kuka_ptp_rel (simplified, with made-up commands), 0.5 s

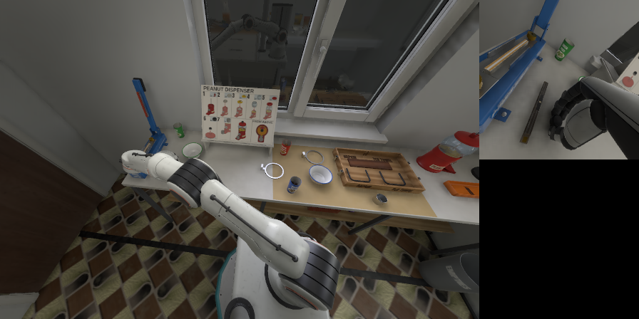R joints -64 64 56 -62 68 79, 501 639 801, -1 -1 -100, 98 -18 0, 23, tips 21 42 177, 34 86 178, 9 87 178, -14 57 92, -30 56 83. Torso joints 529. Base. Camera 16 168 1589, 61 7 -79, 11 -99 0

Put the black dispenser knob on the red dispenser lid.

PTP_REL {A1 0.07, A2 -3.33, A3 1.51, A4 0.24, A5 1.56, A6 -2.00}
GRIP(7.3)
SET_thumb({thumb_x 0.9, thumb_y 3.9, thumb_z -1.7})
SET_index({index_x -1.2, index_y -2.6, index_z -1.2})
SET_middle({middle_x -0.7, middle_y -3.2, middle_z -1.3})
SET_ring({ring_x 0.2, ring_y 0.8, ring_z -6.1})
SET_little({little_x -0.2, little_y 1.9, little_z -4.9})
